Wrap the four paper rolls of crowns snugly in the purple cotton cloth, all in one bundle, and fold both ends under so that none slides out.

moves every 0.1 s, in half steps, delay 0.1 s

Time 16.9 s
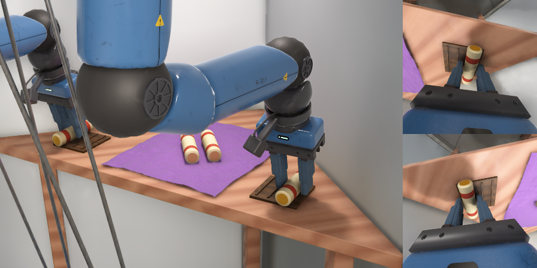C523 R536613471512597521413500550034e481544396 L430613534513597521414500551034e392543449

hold
R500500498500500500466 L500498500500500500466
hold
hold
hold
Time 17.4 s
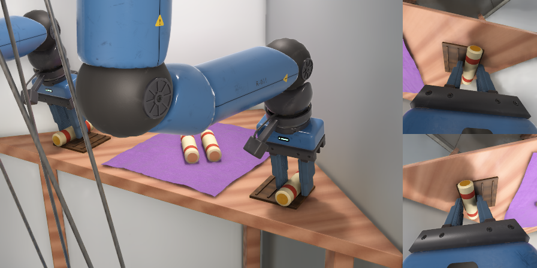C523 R536614471512597521413500550027e481544396 L430613534513597521414500551034e392543449

hold
hold
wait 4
R500490500 L500490500
R498480502 L500480498
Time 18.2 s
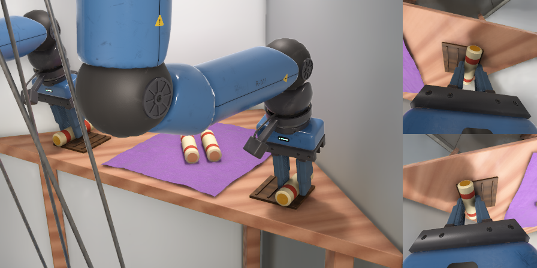C523 R536613471512597521413500550027e481544396 L430613534513597521414500551027e392543449

R496468511500496500500 L511468496500496498500
R490464521500490502500 L526466488499490496500
R481470541501482504500 L548472478497482491500
R473482560501474506500 L571484468498474487500
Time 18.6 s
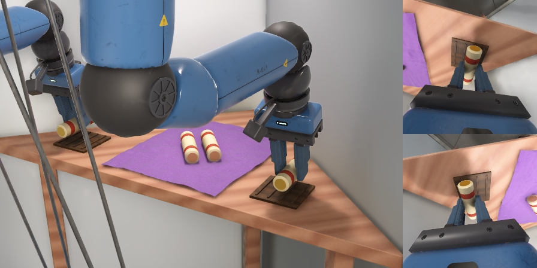C523 R534608475510597521411499545027e482544397 L434607532513597521412502547027e391543449

R469492574501470506500 L583494464498470486500
R464498579503468507500 L590498463497468483500
R462500581503466509500 L590500461497468483500
R462498579503466509500 L590500459497468483500
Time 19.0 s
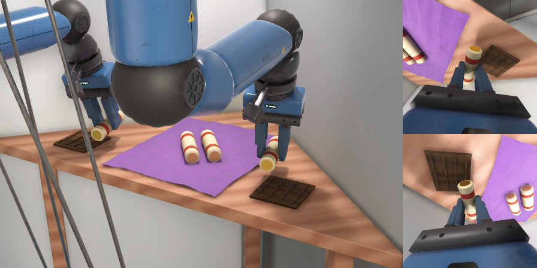C523 R527607491500597523403494524027e488545405 L452606525518596523404513525027e387543452

R464496579503466507500 L592498459497466483500
R464498577503466507500 L590500461497468483500
R465500575503466509500 L580506469496474485500
R464502569501470508500 L567514477498480487500
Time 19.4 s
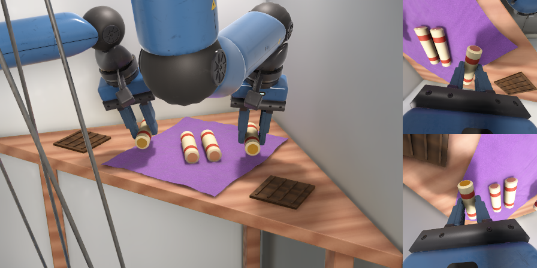C523 R519607508488597523401488498027e495544419 L472607516523594526403524501027e389544459

R466510553501478504500 L547522486499486492500
R472518534502484502500 L527528495499494496510
R479522515502492502500 L511524498498498498506
R485524504502498502510 L504514499500500500500
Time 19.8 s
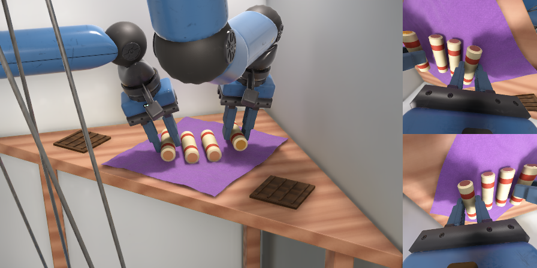C523 R512611519481596521403485482027e498542431 L481613514525593527404528493027e394545464

R492520497502500500506 L500506500
R499510496
R500502498
R500502498
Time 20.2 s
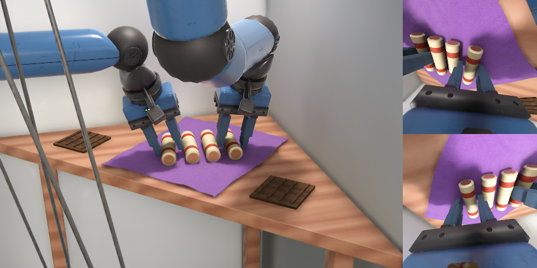C523 R511614518481596522403485481037e498541432 L481614514525593527404528493033e395545464

hold
hold
hold
hold
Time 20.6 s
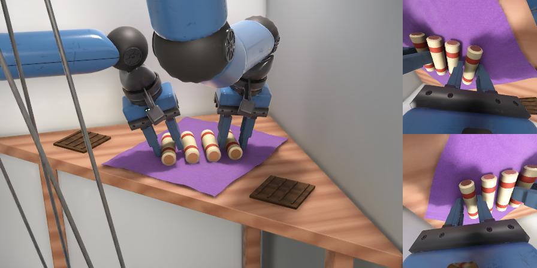C523 R511614518481596522403485482033e498541432 L481614514525593527404528493033e395545464

R500496500496500501500 L500494498497500495500
R500492500489498504500 L500490498493502493500
R498488500485498507500 L502490500490502488500
R494486499484498509500 L506488501486502485500
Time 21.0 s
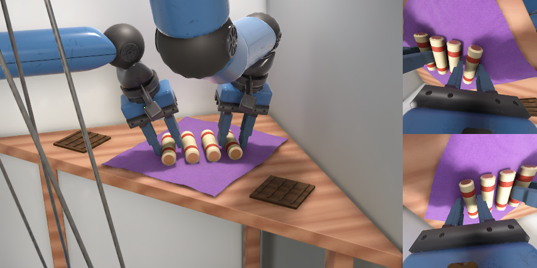C523 R511613518478596515404480482033e499540435 L481613514530593522406533492033e394545463

R486490498486498512500 L514490502488502486500
R480494497490498510500 L520494503494502487500
R480496497492498509500 L520496503498502489500
R485494495495498507500 L516492503497500493500
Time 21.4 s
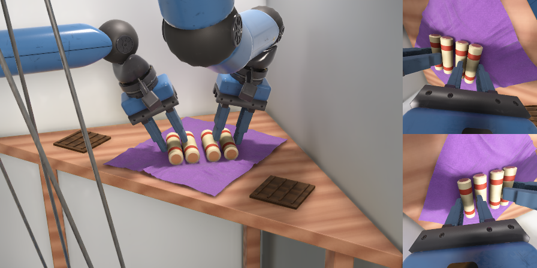C523 R507611518470595506406472482033e500538440 L484611514540590517409541491033e394545463

R493482493498500502500 L507482505
R500472488498502498503 L498472512501500504503
R502470464499500494500 L494470535504498513500
R501474437497500491508 L497476562505498519508
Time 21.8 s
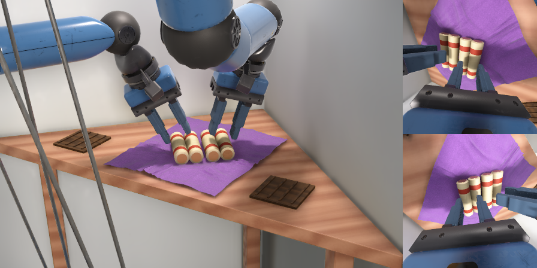C523 R506607516471595505406472483033e500539438 L485607517538591516409540491033e395545463

R495488412496500489500 L503486588508496526500
R491500397496500489500 L507498603509494528509
R489508397494502487500 L509508603509494528500
R488514405495502483500 L510514593507494528500
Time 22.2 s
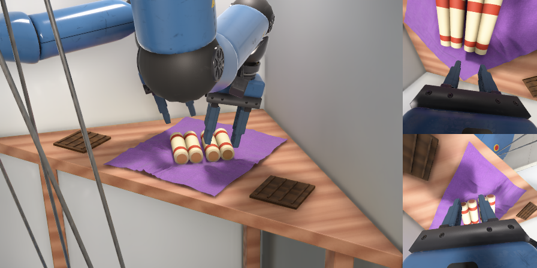C523 R505605493480598502403481485041e492545416 L486606539517596523403520489042e413543476

R484518416497500479500 L512518581505494527500
R483520424498500477500 L512520571504494525500
R487520437497500479500 L509516552503496519500
R490516452497500483500 L506510534502498513500
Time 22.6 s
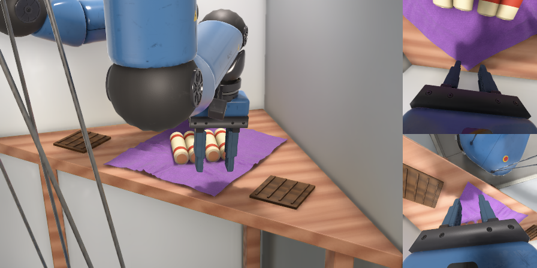C523 R502610477496600501401496485041e488545398 L488610555499596526401503486042e428537490

R495508473 L503504517503498507500
L501500506
hold
hold
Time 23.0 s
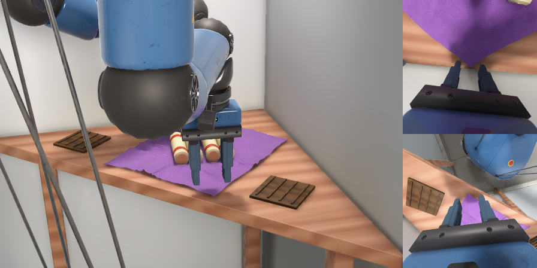C523 R501611473500600500401500485041e487544395 L489610557496596528401500485042e431535492

R502508502 L497506506506500501500
R502518502 L492514513512500502500
R501526504 L492520513514500502500
R501528504 L494522511512500502500
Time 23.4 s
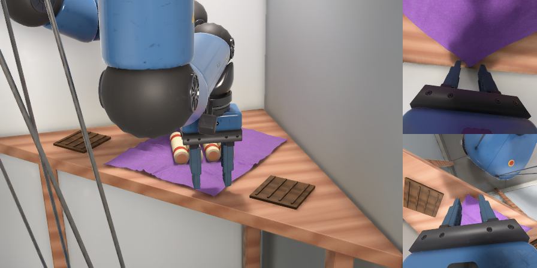C523 R501614474500600500401500485041e487544396 L488613559495594534401500485042e431536491

R502522502 L497518508
R502514500 L498512502
L498506500
hold
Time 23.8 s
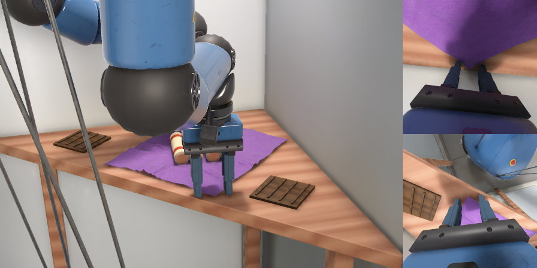C523 R502617474500600500401500485041e488544397 L487616560494593537401500485042e431535491

L498504500500500500500
hold
R500504498500500500490 L498504500500500502486
R500504500500500500490 L498504498
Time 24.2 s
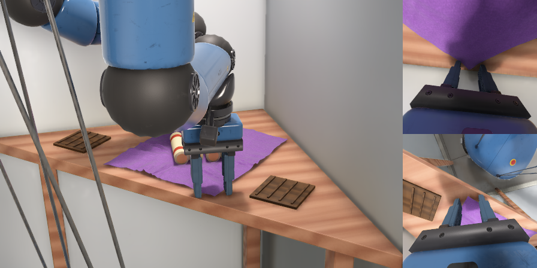C523 R502617474500600500401500485041e488544397 L487616560495593537401500485042e431535491

R500504502500500500490 L499506496500500500472
hold
R500504502498500500490 L499506496500500502490
R498504502498500500490 L499506496500500502493
